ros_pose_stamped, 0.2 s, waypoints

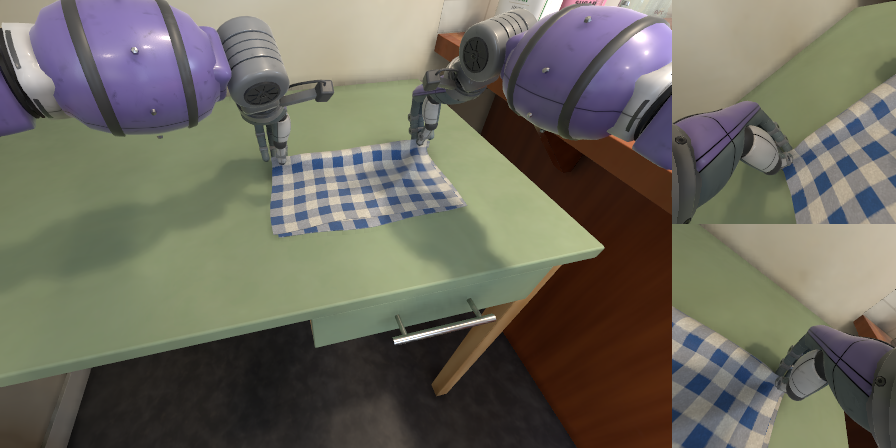R 757 -103 838, 4 1 -100, 94 33 4, 0, tips 16 42 122, 21 56 125, 5 57 124, -12 53 121. L 667 155 838, 3 1 -100, -96 -29 -3, 0, tips 16 -42 123, 20 -56 125, 4 -56 124, -13 -51 122. Base. Head 6 46. Camera 208 8 1147, 69 7 -72, 10 -100 0
right_pose: {position: {x: 0.7570, y: -0.1026, z: 0.8383}, orientation: {x: 0.580, y: 0.814, z: 0.016, w: 0.011}}
right_gripper: {position: 0.0000}
right_thumb: {thumb_x: 0.0158, thumb_y: 0.0420, thumb_z: 0.1222}
right_index: {index_x: 0.0208, index_y: 0.0559, index_z: 0.1246}
right_middle: {middle_x: 0.0045, middle_y: 0.0573, middle_z: 0.1240}
right_ring: {ring_x: -0.0123, ring_y: 0.0528, ring_z: 0.1215}
left_pose: {position: {x: 0.6674, y: 0.1546, z: 0.8383}, orientation: {x: -0.804, y: 0.595, z: -0.009, w: 0.013}}
left_gripper: {position: 0.0000}
left_thumb: {thumb_x: 0.0157, thumb_y: -0.0423, thumb_z: 0.1228}
left_index: {index_x: 0.0204, index_y: -0.0564, index_z: 0.1253}
left_middle: {middle_x: 0.0041, middle_y: -0.0556, middle_z: 0.1243}
left_ring: {ring_x: -0.0125, ring_y: -0.0511, ring_z: 0.1215}
base: {forward: 0.0000, left: 0.0000, turn_left: 0.000}
head: {pan: 0.100, tilt: 0.800}

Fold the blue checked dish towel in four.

right_pose: {position: {x: 0.7471, y: -0.1036, z: 0.8583}, orientation: {x: 0.580, y: 0.814, z: 0.021, w: 0.011}}
right_thumb: {thumb_x: 0.0175, thumb_y: 0.0565, thumb_z: 0.1159}
right_index: {index_x: 0.0201, index_y: 0.0448, index_z: 0.1202}
right_middle: {middle_x: 0.0047, middle_y: 0.0525, middle_z: 0.1220}
right_ring: {ring_x: -0.0123, ring_y: 0.0543, ring_z: 0.1215}
left_pose: {position: {x: 0.6624, y: 0.1541, z: 0.8583}, orientation: {x: -0.806, y: 0.592, z: -0.012, w: 0.022}}
left_gripper: {position: 0.0001}
left_thumb: {thumb_x: 0.0171, thumb_y: -0.0594, thumb_z: 0.1155}
left_index: {index_x: 0.0204, index_y: -0.0424, index_z: 0.1203}
left_middle: {middle_x: 0.0040, middle_y: -0.0514, middle_z: 0.1223}
left_ring: {ring_x: -0.0125, ring_y: -0.0517, ring_z: 0.1215}
base: {forward: 0.0000, left: 0.0001, turn_left: 0.000}
head: {pan: 0.097, tilt: 0.800}
